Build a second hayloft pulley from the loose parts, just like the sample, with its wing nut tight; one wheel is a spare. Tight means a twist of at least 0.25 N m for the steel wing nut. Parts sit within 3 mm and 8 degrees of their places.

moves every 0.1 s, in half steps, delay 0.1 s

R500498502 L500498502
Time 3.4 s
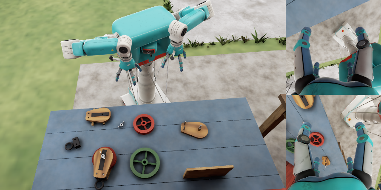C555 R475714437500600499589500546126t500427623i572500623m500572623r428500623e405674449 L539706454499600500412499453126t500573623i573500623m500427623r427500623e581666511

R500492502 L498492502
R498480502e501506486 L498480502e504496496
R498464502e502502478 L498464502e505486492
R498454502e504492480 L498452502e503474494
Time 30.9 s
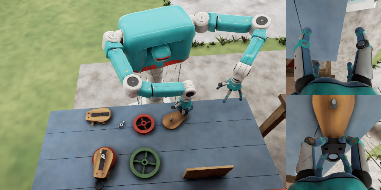C555 R554765410501600501520499598038t500473622i527500622m500525623r475500622e482701407 L626756433500600501418499558126t500572623i572500623m500428623r428500623e657681493

Rt500527486i461503474m499460471r539503473
R499502502i461503474m499460471r539503473
R499512502i461503474m499460471r539503473
R499522502i461503474m499460471r539503472
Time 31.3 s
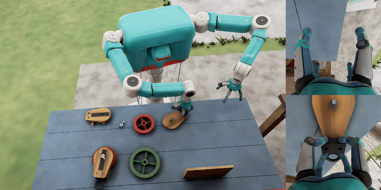C555 R554767410501600501520499598038t500473622i527500622m500525623r475500622e482702407 L626756433500600501418499558126t500572623i572500623m500428623r428500623e657681493

R499524502i461504474m499461471r539503472
R499524502i461504474m499460471r539503472
R499520502500500500500i461504474m499460471r539503473
R499514502i461504474m498460471r539504473
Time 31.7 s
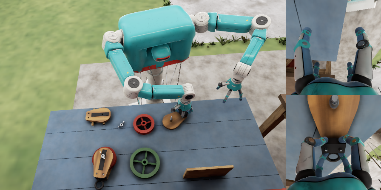C555 R554773410500600501520499598038t500473622i527500622m500525623r475500622e483705408 L626756433500600501418499558126t500572623i572500623m500428623r428500623e657681493

Ri461504474m498460471r539504472
Ri461504474m498461471r538504473
Ri461504474m498461472r538504473
Rt500526486i461504474m498461471r538504473
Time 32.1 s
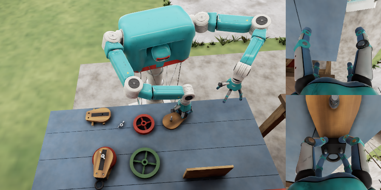C555 R554774410500600501520499598039t500473622i527500622m500525623r475500622e483706408 L626756433500600501418499558126t500572623i572500623m500428623r428500623e657681493

R499502502t500514494i478502490m499477489r522502490
Rt500500501i499500500m500499500r501500500
Rt500499500i501500500m500501500r499500500
Rt500498500i502500500m500503500r497500500
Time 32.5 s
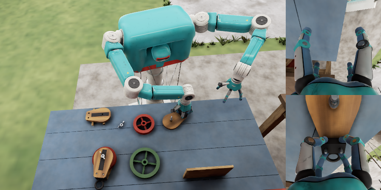C555 R554774410501600501520499598042t500471623i529500623m500527623r473500623e483706409 L626756433500600501418499558126t500572623i572500623m500428623r428500623e657681493

Rt500497499i503500500m500503500r497500500
Rt500492500i508500500m500510500r491500500
R499486502t500490500i510500500m500512500r488500500
R499464502i507500500m500509500r491500500
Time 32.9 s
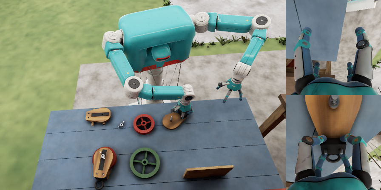C555 R554774410500600501520499598057t500464623i535500623m500535623r466500623e483706408 L626756433500600501418499558126t500572623i572500623m500428623r428500623e657681493

R492442500t500497500m500504500
R478430496500502500500r499500500
R453434490500506500500
R424452482499510502500e429466471
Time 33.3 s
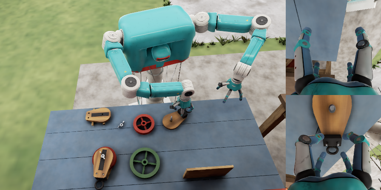C555 R549761409501600501522499598064t500461623i539500623m500539623r461500623e477699405 L626756433500600501418499558126t500572623i572500623m500428623r428500623e657681493

R404470479499510502500
R398482477500510500500
R396490477500512500500
R395496476499512502500
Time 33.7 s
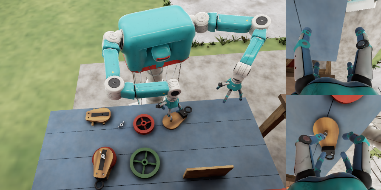C555 R528757403501600500530500595064t500461623i539500623m500539623r461500623e456695400 L626756433500600501418499558126t500572623i572500623m500428623r428500623e657681494

R395500476499512502500
R397506475501512502500
R401512476502512501500
R410518480500510500500
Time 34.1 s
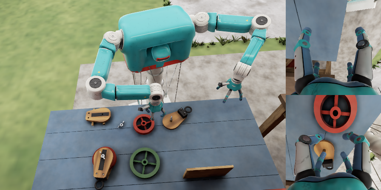C555 R506758398500600501538499592064t500461623i539500623m500539623r461500623e434695401 L626756433500600501418499558126t500572623i572500623m500428623r428500623e657681494

R427526485499508502500e438500517
R455534490499506502500
R479530494
hold
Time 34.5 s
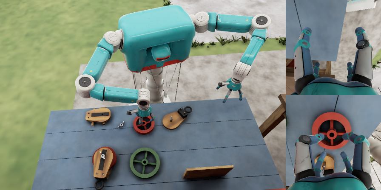C555 R495765395500600500542500591064t500461623i539500623m500539623r461500623e425696404 L626756433500600501418499558126t500572623i572500623m500428623r428500623e657681493

hold
hold
hold
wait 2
R501496502
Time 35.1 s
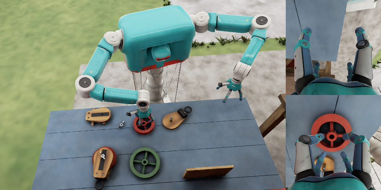C555 R495765395499600500542500591064t500461623i539500623m500539623r461500623e425696404 L626756433500600501418499558126t500572623i572500623m500428623r428500623e657681493

hold
hold
hold
R498504499t500508500i492500500m500492500r508500500
R497508497t500503500i495500500m500495499r504500500
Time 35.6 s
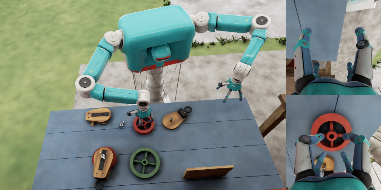C555 R495766395499600500542500591062t500462623i538500623m500538623r462500623e425697404 L626756433500600501418499558126t500572623i572500623m500428623r428500623e657681493

R495510497t500513497i481500495m500480495r519500495
R495510497t500504500i496500500m500495500r504500500
R495510497501500498500t500503501i497500501m500497501r503500501
R497508497t500500501i500500501m500500501r500500501
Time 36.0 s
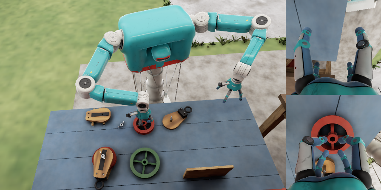C555 R494769394500600500542500591043t500470622i528500622m500527622r472500622e424698404 L626756433500600501418499558126t500572623i572500623m500428623r428500623e657681493

R497508497t500513496i481500493m500481493r519500493
R498512499t500501501i500500501m500501501r500500501
R498518499t500507498i490500497m500491497r510500497
R498524499t500494503i510500504m500511504r490500504
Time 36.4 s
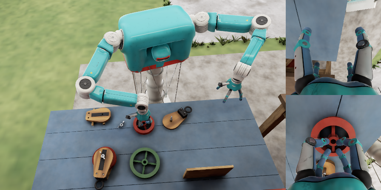C555 R494772393500600501542499591032t500475622i521500621m500521621r479500621e424700405 L626756433500600501418499558126t500572623i572500623m500428623r428500623e657681493

R499530502498500499500t500496501
R499532502
R499520502m500504501
Ri502500500
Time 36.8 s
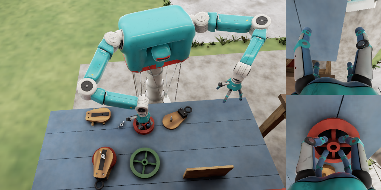C555 R494778393500600500542500591043t500472623i528500623m500528623r472500623e425703405 L626756433500600501418499558126t500572623i572500623m500428623r428500623e657681493

hold
Rr499500500
Rt500504500i495500500m500495500r505500500
Rt500505500m500494500
Ri495500500r505500500
Rt500505500i495500500m500494500r506500500
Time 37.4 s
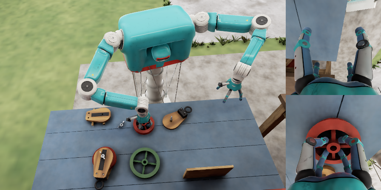C555 R494778393500600500542500591034t500476623i524500623m500524623r476500623e425703405 L626756433500600501418499558126t500572623i572500623m500428623r428500623e657681493

Rt500505500i495500500m500494500r506500500
Ri495500500m500494500r506500500
Rt500505498i491500496m500491496r509500496
Rt500517491i475500486m500475485r525500485
Rt500527483i463500472m500463471r537500472
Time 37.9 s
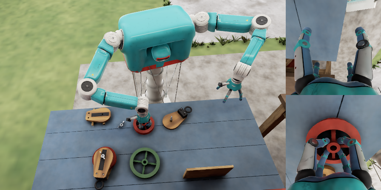C555 R494778393500600500542500591028t500479623i521500623m500520623r480500623e425703405 L626756433500600501418499558126t500572623i572500623m500428623r428500623e657681493

Rt500528481i461500469m500461468r539500468
R500492500r538500469
R500472500500502500500i462500471
R504446501500506500500r538500470
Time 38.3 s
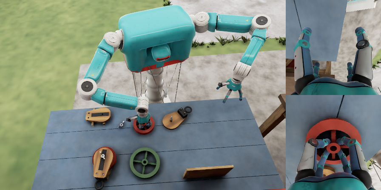C555 R494777393500600500542500591026t500480622i520500622m500520623r481500623e425703405 L626756432500600501418499558126t500572623i572500623m500428623r428500623e657681493

R516420502500520500500
R528402505500540500500
R540398506500560500500
R552402507500574500500e543456485
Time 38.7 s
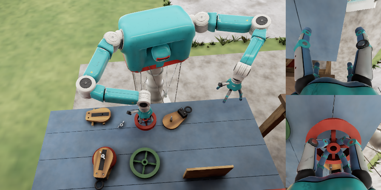C555 R499759394501600500566500575026t500480622i520500622m500520623r481500623e427695403 L626756432500600501418499558126t500572623i572500623m500428623r428500623e657681493

R558426507499584502500e552468485
R562450508499590502500e559484487
R562474508502592501500e561494489
R562486508500592500500e562498492
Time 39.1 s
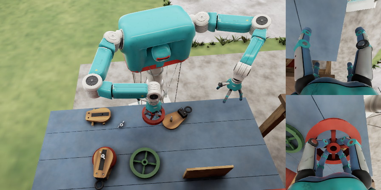C555 R512749395500600500598500521026t500480622i520500622m500520623r481500623e440691400 L626756432500600501418499558126t500572623i572500623m500428623r428500623e657681493

R561494510500592500500e557502494
R560496508500590500500
R558502507500588500500
R558508507500586500500
